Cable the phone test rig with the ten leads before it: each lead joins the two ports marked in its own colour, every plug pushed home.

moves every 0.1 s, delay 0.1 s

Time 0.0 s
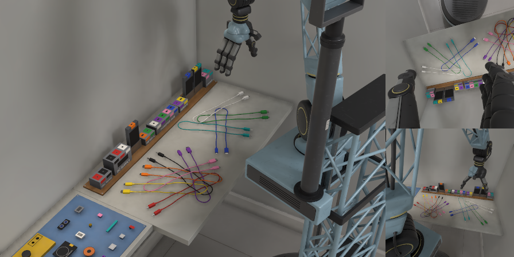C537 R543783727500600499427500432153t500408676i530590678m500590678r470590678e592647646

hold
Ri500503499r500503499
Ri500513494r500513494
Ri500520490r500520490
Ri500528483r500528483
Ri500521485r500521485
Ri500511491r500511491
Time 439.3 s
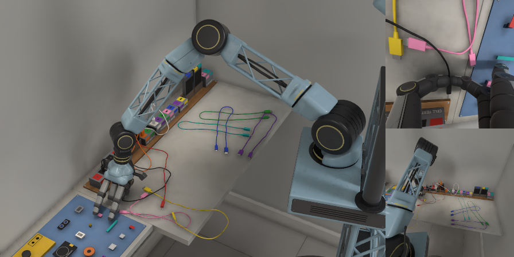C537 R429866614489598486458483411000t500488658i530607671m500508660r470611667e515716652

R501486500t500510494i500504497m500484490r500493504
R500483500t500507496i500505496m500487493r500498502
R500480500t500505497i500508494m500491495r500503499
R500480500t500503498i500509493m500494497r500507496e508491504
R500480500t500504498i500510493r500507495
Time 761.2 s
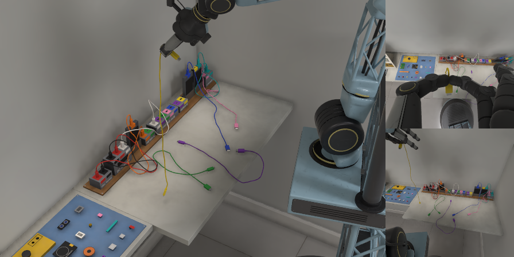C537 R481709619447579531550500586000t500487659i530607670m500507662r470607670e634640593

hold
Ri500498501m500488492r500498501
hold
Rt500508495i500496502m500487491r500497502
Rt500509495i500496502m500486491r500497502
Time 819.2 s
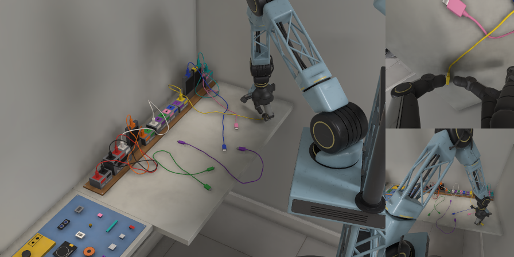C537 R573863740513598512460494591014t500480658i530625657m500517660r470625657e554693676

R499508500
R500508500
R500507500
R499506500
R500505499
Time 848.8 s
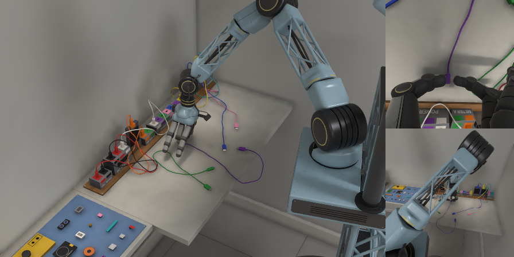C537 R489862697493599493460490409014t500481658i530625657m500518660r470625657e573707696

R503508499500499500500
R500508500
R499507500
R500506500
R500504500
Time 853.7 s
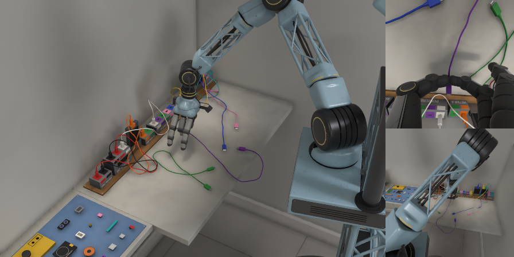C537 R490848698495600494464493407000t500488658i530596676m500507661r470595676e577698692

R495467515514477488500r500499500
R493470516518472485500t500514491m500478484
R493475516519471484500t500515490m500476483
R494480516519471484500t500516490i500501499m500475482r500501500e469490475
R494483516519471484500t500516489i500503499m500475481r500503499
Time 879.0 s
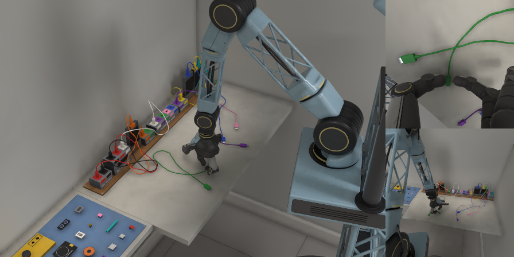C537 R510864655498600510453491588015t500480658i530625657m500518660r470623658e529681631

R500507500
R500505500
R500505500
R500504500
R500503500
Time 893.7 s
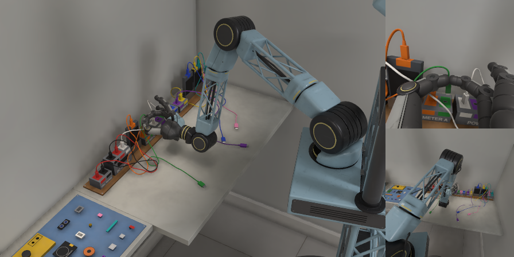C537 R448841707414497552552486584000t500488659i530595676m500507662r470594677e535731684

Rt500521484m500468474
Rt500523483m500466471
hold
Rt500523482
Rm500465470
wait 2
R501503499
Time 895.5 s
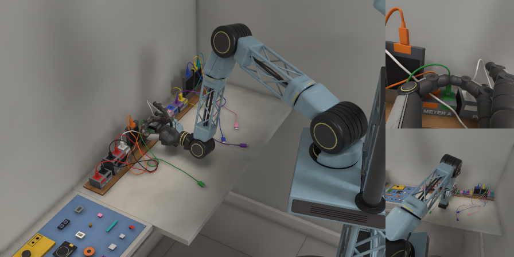C537 R447847706415497552552485584000t500489660i530591677m500507662r470592678e533736684

R499503501t500517487i500502499m500473479r500502499
R499503501t500519486m500470477
Rt500521484m500468473
Rt500523482i500501500m500465470
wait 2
R501503501
R503503502
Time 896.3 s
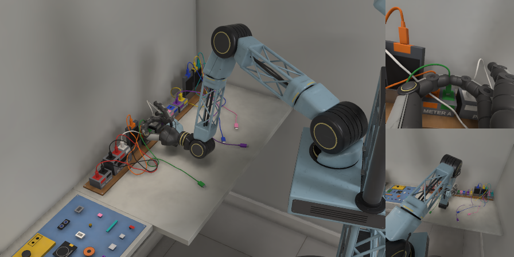C537 R447847706414497552551485584000t500489660i530595676m500507662r470594677e533736684

R504503502
R505503502
R505505501
R504506501500501499500
R503507501
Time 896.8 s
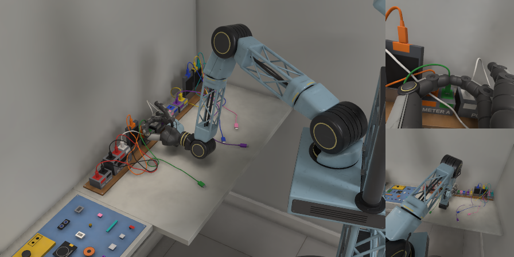C537 R448847707415496552552485584000t500489660i530595676m500507662r470594677e534737684

R503509500
R503510500
R503510501
hold
hold
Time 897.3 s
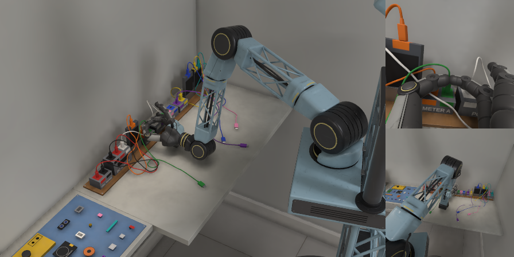C537 R448848707415496552552486584000t500489660i530595676m500507662r470594677e533738685

hold
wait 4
R504512501
R505514501
hold
hold
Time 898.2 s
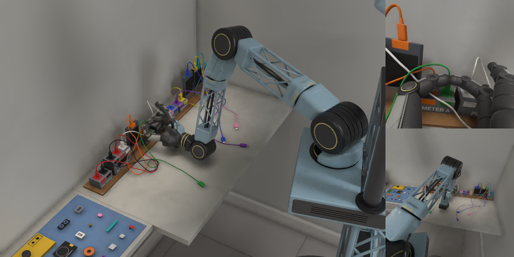C537 R449848707415495552552486584000t500489660i530595676m500507662r470594677e533739685

R503510500
R503506500
R503504500
R502502500
R502500500
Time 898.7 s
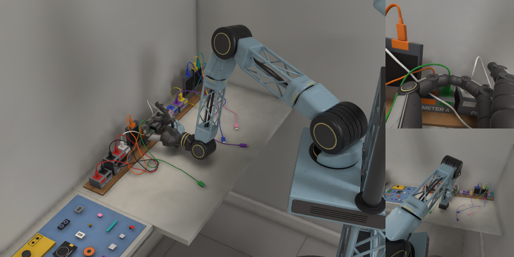C537 R449848707415497552552486584000t500489660i530595676m500507662r470594677e534738685

R502499500
hold
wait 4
R501500500t500521483i500503499m500468473r500503498
Rt500510490i500514492m500483485r500515492
R504500497t500497496i500524485m500502495r500521488
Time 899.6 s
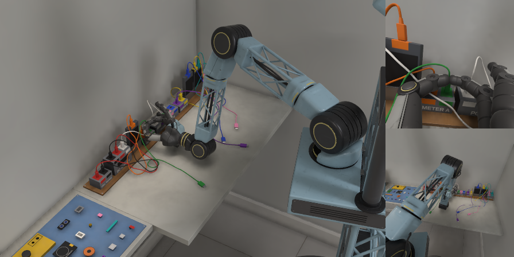C537 R449848707415497552552485584000t500489660i530597676m500507662r470596676e534737685

R509499495t500492498i500521486m500510498r500522486
R515498491t500492499i500514490m500511499r500518487
R518496489t500498500i500508494m500505501
R520492490t500499500i500506496m500502500
R523487491499500498500t500498500i500504497m500502500
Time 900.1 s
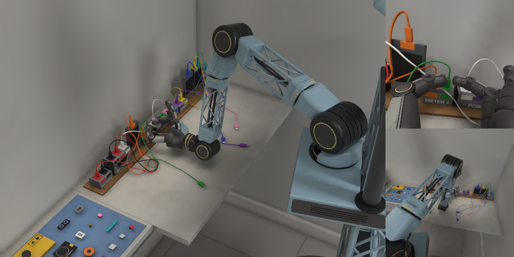C537 R455847703415498553552485584011t500482658i530622659m500516660r470624658e535735685

R535485491497501491500
R547485490495501484500
R552488490494501479500e529438493
R550492492493501477500e530437488
R546496494492501476500e527438480
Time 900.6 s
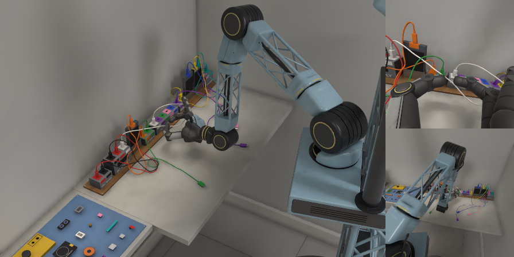C537 R476841699418521553549479584015t500480658i530625657m500518660r470624658e547709682

R546498495492501475500e533441481
R547498496492501475500r500510491e539444483
R550499498491502474500r500516487e534446475
R554501498490503473500r500527480e525447465
R559502498490504471500r500538475
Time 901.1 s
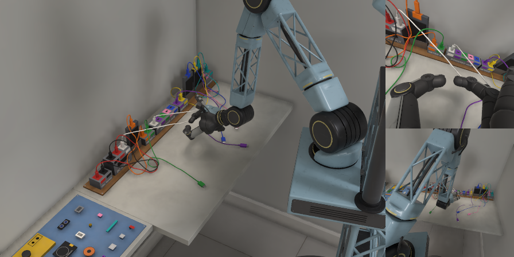C537 R496841695433560543533473590015t500480658i530625657m500518660r470587679e564682672

R564503501490507471500r500549468
R569505502489511471500r500559461
R503498500500500500500r500567454 B500500500
Rr500569447
Rr500564442
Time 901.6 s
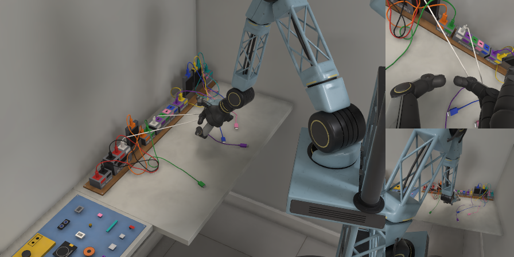C537 R501842695440576527507472596015t500480658i530625657m500518660r470595677e573676672

Rr500554445
Rr500551446
hold
R514497500r500547448
R512497499501515502500
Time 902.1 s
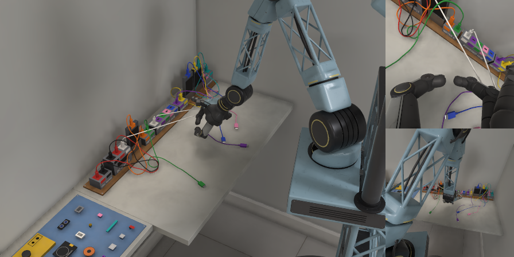C537 R501842694442577525504473596015t500480658i530625657m500518660r470605671e573676671

hold
R511498498r500547447
hold
R511497498r500546447
R511497498r500546446
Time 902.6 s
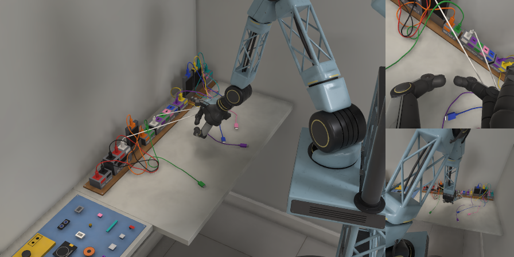C537 R500842694442577524504473596015t500480658i530625657m500518660r470608669e573676671

R510498498
R510498499r500545446
hold
hold
hold
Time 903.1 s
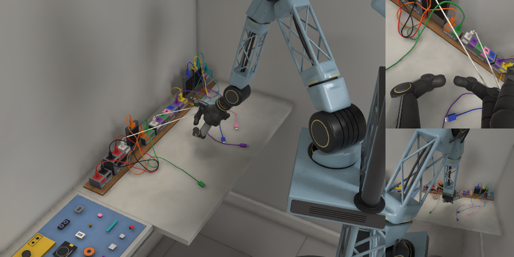C537 R499842694442578524504473596015t500480658i530625657m500518660r470613666e572676671

R508497498r500530469
R503497496r500532467
R497498491r500534464
R491499486500515502500r500535461
R490497483497514500500r500533461
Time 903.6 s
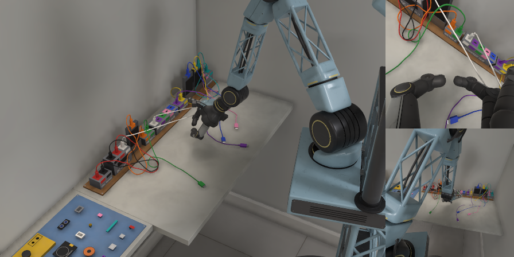C537 R496842691442578525506473596015t500480658i530625657m500518660r470622659e567676668

R491494482493512498500r500528465
R493491481488509495500
R493489481484507494500r500519474
R495488483483506493500r500514480
R496488486483505493500r500511484
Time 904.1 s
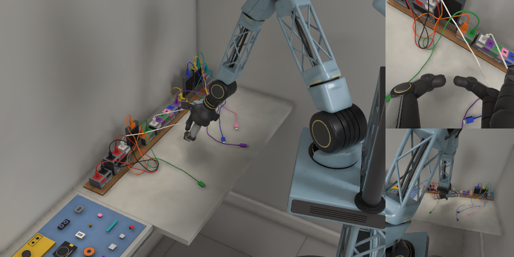C537 R491839680452587508507495600015t500480658i530625657m500518660r470636646e573673668

R494489486482502492500r500510486
R493488487480500491500r500508489
R491487488478499490500r500506491
R489487488475498489500r500495506
R488489489474497489500r500491510
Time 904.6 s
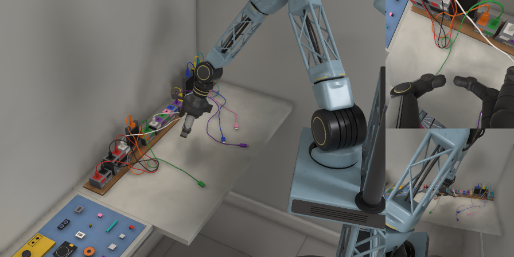C537 R487833672468591474508530595015t500480658i530625657m500518660r470636645e584681681

R486491488472496489500r500490511
R483495485471496489500r500492508
R483501483475496490500
R485508482482497493500
R488512481490498496500
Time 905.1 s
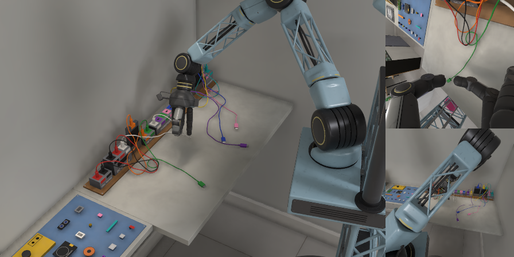C537 R480831663487576436511565575015t500480658i530625657m500518660r470624657e577702695

R491515481e488520507
R493516483499500500500e491515505
R494516484e491511503
R495512488e492507501
R497509492e495505500
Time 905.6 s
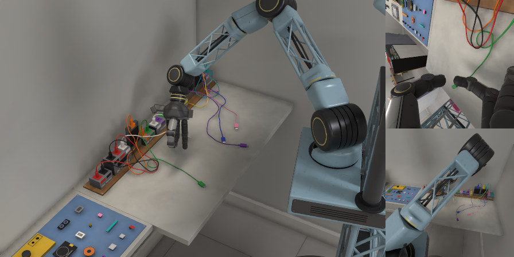C537 R477839655489574433512568573015t500480658i530625657m500518660r470624657e572710697

R499504497e498503500
Re500500500
R499496500
R499492501
R497485502
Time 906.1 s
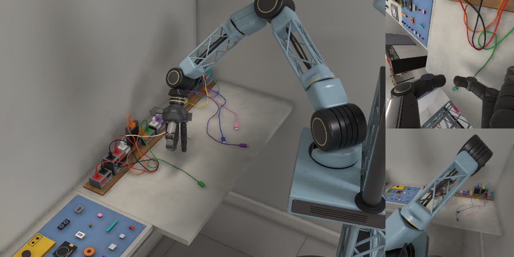C537 R476839654488574433512568573015t500480658i530625657m500518660r470624657e571710697

R496479503
R494475504
R494472505
R494472505
R495474504
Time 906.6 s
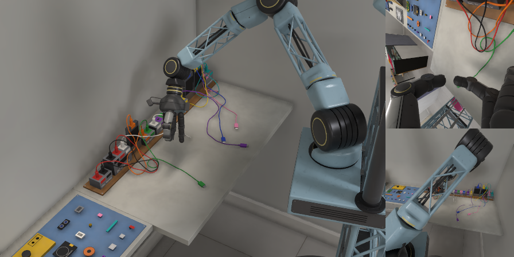C537 R473826656488574434512567573015t500480658i530625657m500518660r470624657e573702693

R496479503
R497484502e503496499
R498491502e503500501
R499497501e501501501
Re500501500
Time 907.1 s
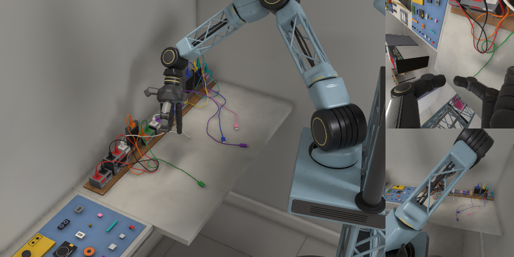C537 R472819658488574434512568573015t500480658i530625657m500518660r470624657e574699692

hold
hold
hold
hold
R510499499
R523500499502500499500
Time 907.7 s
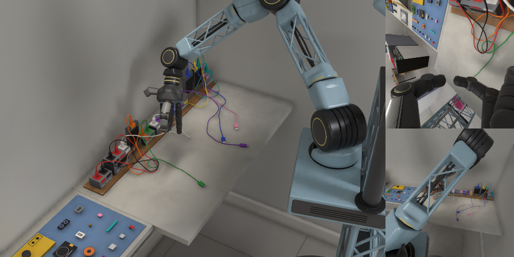C537 R473819657488574433512568573015t500480658i530625657m500518660r470624657e575699692

R539504504508501498500
R549509510513501496500
R554513515516501495500e519462477
R553516518517501495500
R553518520518500495500
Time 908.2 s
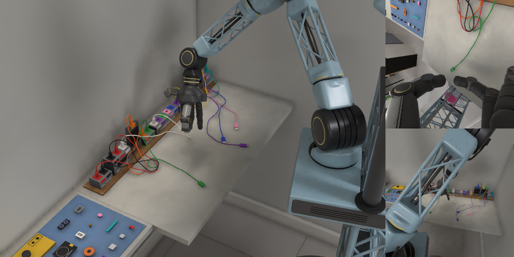C537 R497824663492587451517550585015t500480658i530625657m500518660r470624657e585682682

R551519519518500495500
R550520519519501495500
R550521520519501495500e494476470
R549522520519501495500e489481472
R548524520518501495500e480485472
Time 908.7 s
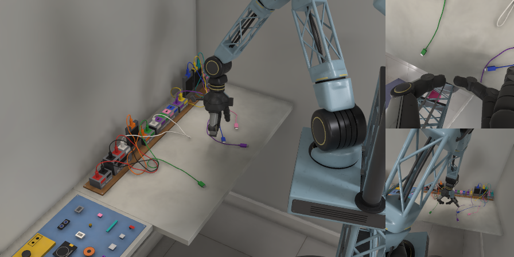C537 R524835675498598481521519596015t500480658i530625657m500518660r470624657e585669668

R545526520517501496500e474491476
R542527519516501496500e471497482
R534525515513501497500e470503489
R525524511510501498500e467507493
R520524510508501498500e461511492
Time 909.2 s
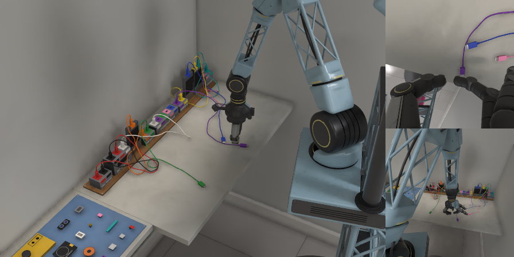C537 R544849684502600505523495597015t500480658i530625657m500518660r470624657e573669662

R515522507505500498500e460513491
R508519505503500499500e466513493
R503513502
R501506501
hold
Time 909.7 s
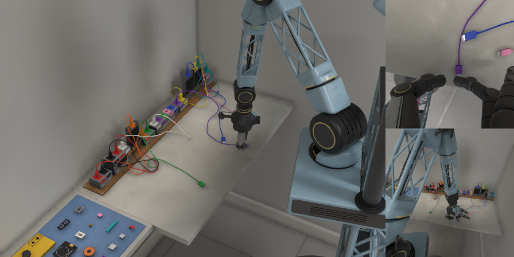C537 R549857686504599509523490597015t500480658i530625657m500518660r470624657e560674660

hold
hold
hold
hold
R498503505500498500500
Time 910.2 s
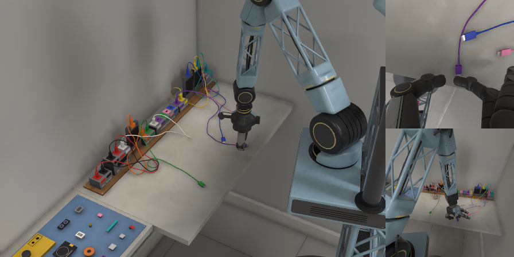C537 R549857686504599510523490597015t500480658i530625657m500518660r470624657e560674660

R496506509500497500500
R494508512500497500500
R494507512500497500500
R495507512500497500500
R495508511500497500500
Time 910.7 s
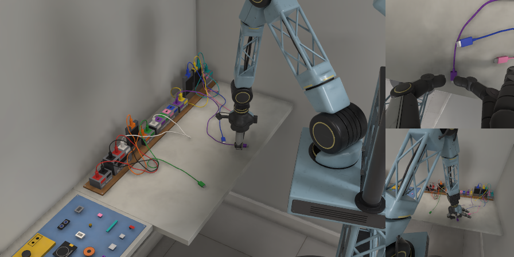C537 R546861692504599510518490598015t500480658i530625657m500518660r470624657e560678666

R496508510501497500500
R497507507
R499507503500499500500
R499506502
R499506501
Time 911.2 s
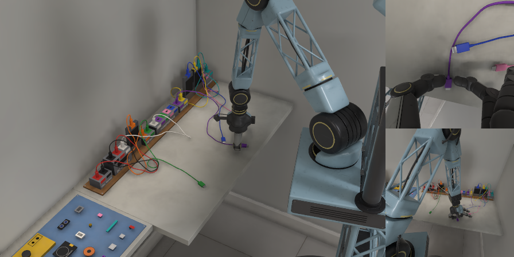C537 R545865695504599510515490598015t500480658i530625657m500518660r470624657e558682668

R499506500
R500506499
R500505500
R500504500
R500503501
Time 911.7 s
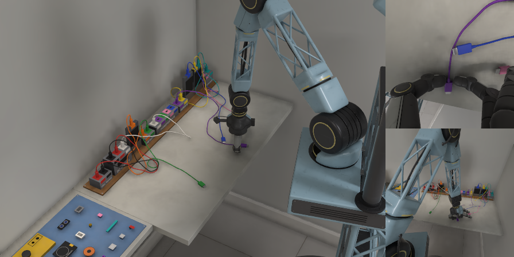C537 R545867695503599510515490598015t500480657i530625657m500518660r470624657e555684668

R500503501
Rt500499502
hold
Rt500499503
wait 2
R500501501t500498503
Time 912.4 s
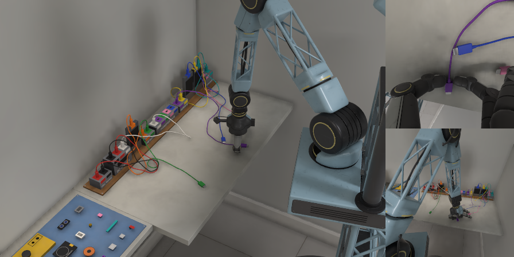C537 R545867695503599510515490598014t500481657i530625657m500518660r470624657e555684669

R500500501t500500502m500499500
Rt500504501m500496500
hold
Rt500504500m500496500
Rt500503500m500496500
